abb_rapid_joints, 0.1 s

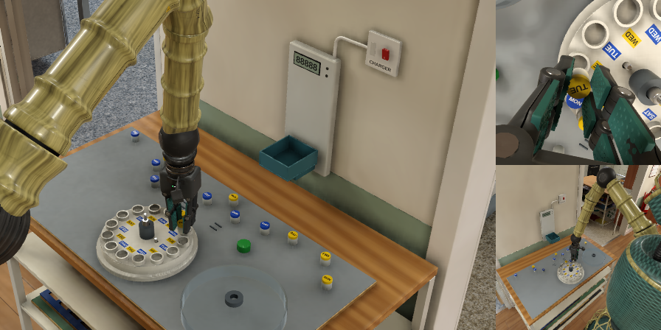R joints 128 5 13 119 -53 -16 38, 611 -148 117, 0 0 -100, -31 95 0, 21. Torso joints 704. Base. Camera -396 -1066 1243, 66 48 -58, 60 -80 2
MoveAbsJ [128.0,5.2,12.5,119.2,-53.4,-16.1,37.8], vmax, fine, tool0;
g_MoveTo 20.9;
Set_torso [703.6];
Set_base [0.0,0.0,0.0];

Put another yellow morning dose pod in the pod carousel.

MoveAbsJ [127.3,4.4,11.5,119.5,-53.8,-14.7,38.2], vmax, fine, tool0;
g_MoveTo 16.2;
Set_base [0.2,0.0,0.0];
